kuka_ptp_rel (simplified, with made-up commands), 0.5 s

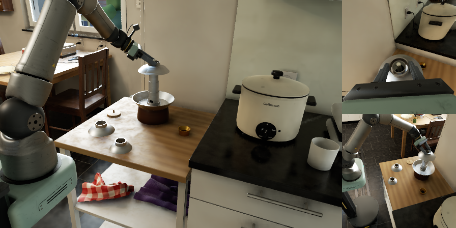R joints 3 31 14 91 106 -61 -71, 681 -90 1113, 42 -72 -56, -86 -50 0, 56. Torso joints 533. Base. Camera -418 -610 1411, 85 32 -42, 37 -93 4

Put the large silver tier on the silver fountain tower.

PTP_REL {A1 0.02, A2 5.14, A3 0.00, A4 3.23, A5 -5.95, A6 1.75, A7 9.34}
GRIP(40.1)
